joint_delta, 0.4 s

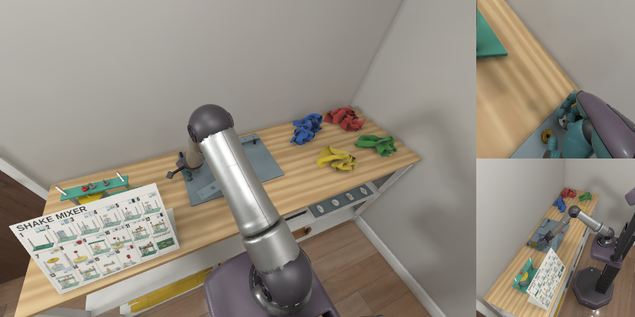R joints -10 58 2 89 -45 -5 37, 640 154 50, 0 0 -100, 94 34 0, 19, tips 17 23 107, 17 71 108, 6 43 74, -10 40 66, -21 39 59. Torso joints 810. Base. Camera 16 125 832, 61 -25 -75, -37 -93 0

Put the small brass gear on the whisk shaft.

R504524484492462475533499t500500500i500500500m500500500r500500500l500500500
